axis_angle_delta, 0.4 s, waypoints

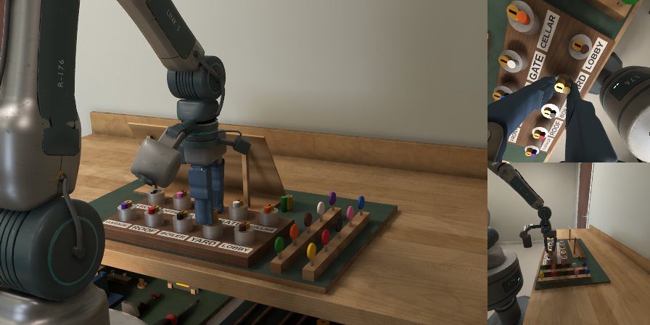R 382 129 74, -1 -1 -100, -88 -47 1, 24. Camera -228 -723 498, 61 74 -30, 76 -65 -5

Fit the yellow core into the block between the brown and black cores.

position: 0.0 0.0 -0.3; rotation: -0.86 0.20 -0.47 0.1; gripper: 3.9
